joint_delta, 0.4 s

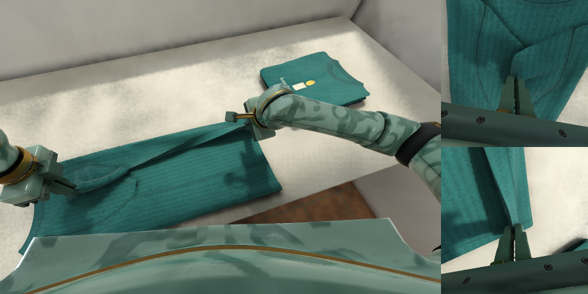R joints 59 37 -74 121 67 -102 3, 466 -110 847, 43 12 -90, 86 23 44, 4. L joints 26 97 -42 140 102 -83 -4, 274 367 879, -6 -3 -100, 96 26 -7, 4. Torso joints 296. Base. Camera 147 -3 1311, 46 -2 -89, -5 -100 0

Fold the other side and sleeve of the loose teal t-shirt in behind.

R477510491517457514505497 L469493459510437536511497 B500500500
